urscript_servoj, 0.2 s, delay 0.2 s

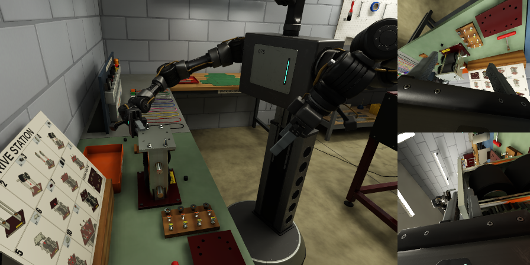R joints 65 35 -95 62 12 58 -17, 647 -136 987, 9 100 0, 0 0 -100, 16. L joints 120 70 -104 123 -67 21 88, 457 333 1114, 22 -44 -87, 89 46 -1, 96. Torso joints 764. Camera 951 666 1394, -52 -74 -43, -83 56 4
servoj([1.1420, 0.6150, -1.6510, 1.0787, 0.2076, 1.0153, -0.2917]) # right
rq_move(218) # right
servoj([2.0977, 1.2262, -1.8068, 2.1455, -1.1659, 0.3598, 1.5287]) # left
rq_move(31) # left
set_torso([0.764])

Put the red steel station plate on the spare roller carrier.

servoj([1.1676, 0.7372, -1.6612, 1.1121, 0.1512, 1.0758, -0.2375]) # right
servoj([1.7568, 1.3863, -1.8706, 2.2034, -0.7133, -0.0556, 1.8688]) # left
rq_move(174) # left
